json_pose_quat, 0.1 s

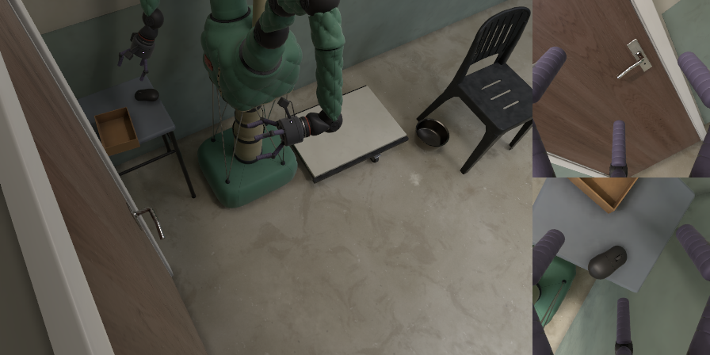R 462 -136 977, 51 0 -86, 80 -38 47, 102. L 294 523 1235, 97 -21 -7, -22 -97 -8, 102. Camera 634 1074 2230, -28 -38 -88, -86 50 6
{"right": {"position": [0.462, -0.136, 0.977], "rotation": [0.145, 0.802, 0.536, 0.221], "gripper": 0.102}, "left": {"position": [0.294, 0.523, 1.235], "rotation": [0.047, 0.724, -0.108, 0.680], "gripper": 0.102}}

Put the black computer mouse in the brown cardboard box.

{"right": {"position": [0.447, -0.157, 0.923], "rotation": [0.246, 0.794, 0.517, 0.206]}}
